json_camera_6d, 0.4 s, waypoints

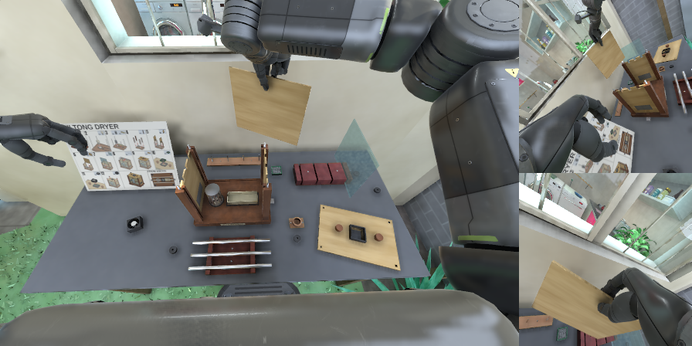R 22 -250 519, 7 44 90, 45 -82 36, 0, tips 15 39 125, 24 54 126, 6 56 125, -10 42 56, -22 42 51. L -460 -42 450, 16 47 87, -78 60 -18, 40, tips 15 -19 124, 24 -74 126, 6 -74 125, -10 -40 66, -22 -39 60. Base. Head -2 54. Camera 713, 0 -59 -81
{"right": {"position": [0.022, -0.250, 0.519], "rotation": [-0.891, -0.377, 0.254, 0.449, -0.818, 0.361], "gripper": 0.000, "thumb": [0.015, 0.039, 0.125], "index": [0.024, 0.054, 0.126], "middle": [0.006, 0.056, 0.125], "ring": [-0.010, 0.042, 0.056], "little": [-0.022, 0.042, 0.051]}, "left": {"position": [-0.460, -0.042, 0.450], "rotation": [0.603, 0.648, -0.466, -0.782, 0.596, -0.182], "gripper": 0.040, "thumb": [0.015, -0.019, 0.124], "index": [0.024, -0.074, 0.126], "middle": [0.006, -0.074, 0.125], "ring": [-0.010, -0.040, 0.066], "little": [-0.022, -0.039, 0.060]}, "base": [0.000, 0.000, 0.000], "head": [-0.034, 0.941]}

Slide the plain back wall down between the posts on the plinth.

{"right": {"position": [-0.089, -0.237, 0.422], "rotation": [-0.999, -0.033, -0.009, 0.026, -0.905, 0.425], "gripper": 0.000, "thumb": [0.016, 0.051, 0.121], "index": [0.023, 0.048, 0.124], "middle": [0.006, 0.051, 0.123], "ring": [-0.011, 0.042, 0.057], "little": [-0.021, 0.042, 0.051]}, "left": {"position": [-0.460, -0.042, 0.449], "rotation": [0.602, 0.648, -0.465, -0.782, 0.596, -0.181], "gripper": 0.040, "thumb": [0.015, -0.020, 0.124], "index": [0.024, -0.074, 0.126], "middle": [0.006, -0.074, 0.125], "ring": [-0.010, -0.040, 0.066], "little": [-0.021, -0.039, 0.060]}, "base": [0.000, 0.000, 0.000], "head": [-0.035, 0.941]}
